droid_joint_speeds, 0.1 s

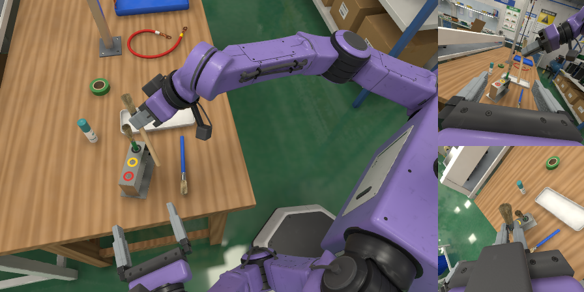R joints 104 -17 103 50 -86 -82 86, 583 242 258, 56 40 -73, 25 -92 -30, 14. L joints 23 0 -124 135 23 133 -77, 429 384 224, 87 -48 -7, -47 -87 12, 94. Torso joints 590. Camera 255 409 750, 28 -40 -87, -78 -63 3

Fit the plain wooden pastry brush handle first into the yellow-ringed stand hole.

[0.08, -0.15, -0.35, -0.01, -0.58, 0.47, -0.04, 1.00, 0.00, 0.00, 0.00, 0.00, 0.00, 0.00, 0.00, 0.00, 0.000]
